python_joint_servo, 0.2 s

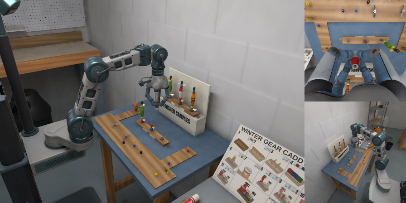R joints 63 -50 15 74 0 91 -58, 515 -236 227, 1 0 -100, 70 71 0, 16, tips 0 -18 157, 18 0 157, 0 17 158, -18 0 157. Torso joints 550. Base. Camera -91 -1057 784, 50 72 -47, 82 -57 1
arm.servo_j([1.096, -0.869, 0.259, 1.289, -0.002, 1.588, -1.021])
arm.gripper.move(0.016)
arm.move_thumb(0.000, -0.018, 0.157)
arm.move_index(0.018, 0.000, 0.157)
arm.move_middle(0.000, 0.017, 0.158)
arm.move_ring(-0.018, 0.000, 0.157)
torso.move(0.550)
base.move(0.000, 0.000, 0.000)

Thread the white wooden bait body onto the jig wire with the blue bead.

arm.servo_j([1.059, -0.929, 0.234, 1.308, -0.031, 1.598, -0.896])
arm.gripper.move(0.002)
arm.move_thumb(0.000, -0.011, 0.154)
arm.move_index(0.006, 0.000, 0.151)
arm.move_middle(0.000, 0.005, 0.151)
arm.move_ring(-0.007, 0.000, 0.151)
torso.move(0.549)
